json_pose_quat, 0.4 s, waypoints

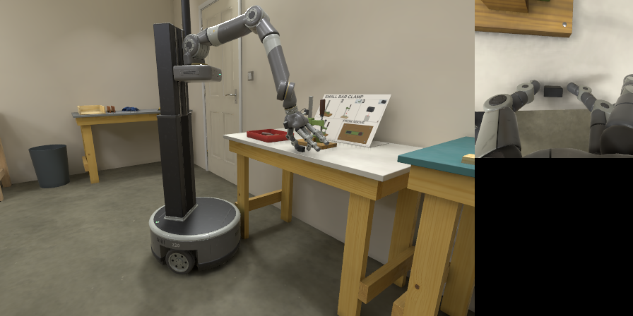R 664 -195 788, 31 20 -93, 71 -70 8, 51, tips 0 -38 176, 30 124 157, 0 36 178, -30 125 157. Base. Camera 646 -1454 1043, -23 94 -25, 97 23 -1
{"arm": {"position": [0.664, -0.195, 0.788], "rotation": [0.033, -0.903, -0.387, -0.183], "gripper": 0.051, "thumb": [0.000, -0.038, 0.176], "index": [0.030, 0.124, 0.157], "middle": [0.000, 0.036, 0.178], "ring": [-0.030, 0.125, 0.157]}, "base": [0.000, 0.000, 0.000]}

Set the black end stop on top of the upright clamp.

{"arm": {"gripper": 0.040, "thumb": [0.000, -0.032, 0.176], "index": [0.030, 0.124, 0.158], "middle": [0.000, 0.029, 0.178]}}
